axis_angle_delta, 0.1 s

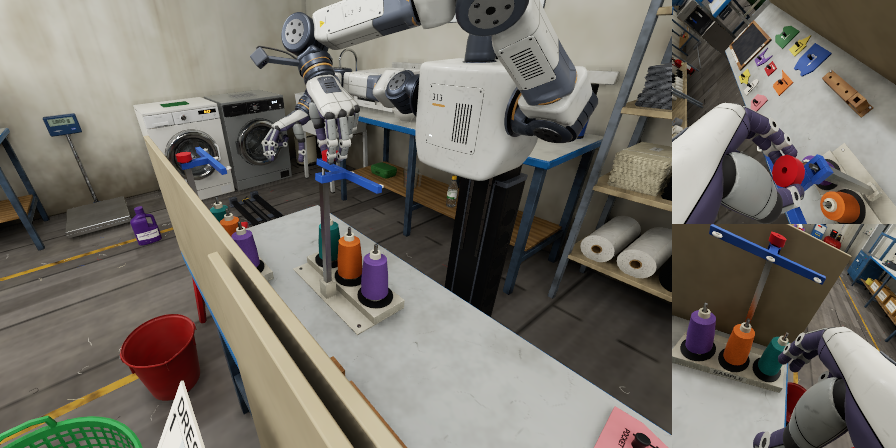R 459 -302 238, 25 22 -94, 96 -18 21, 73, tips 15 3 124, 24 91 126, 6 91 125, -10 40 66, -22 39 59. L 520 29 339, 0 0 -100, -10 -99 0, 24, tips 14 -26 124, 24 -65 125, 6 -65 125, -10 -43 56, -22 -42 51. Camera 858 555 535, -48 -73 -49, -82 57 -4

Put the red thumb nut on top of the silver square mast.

right position: 0.0 0.0 0.0; thumb: 0.0 0.0 0.0; index: 0.0 0.0 0.0; middle: 0.0 0.0 0.0; ring: 0.0 0.0 0.0; little: 0.1 0.0 -0.1
left position: 0.3 0.0 0.0; rotation: -0.42 -0.13 -0.90 0.1; gripper: 0.9; thumb: 0.2 -1.4 -0.3; index: -0.1 0.8 -0.2; middle: 0.0 0.7 -0.2; ring: 0.0 0.0 0.0; little: 0.1 0.0 0.1
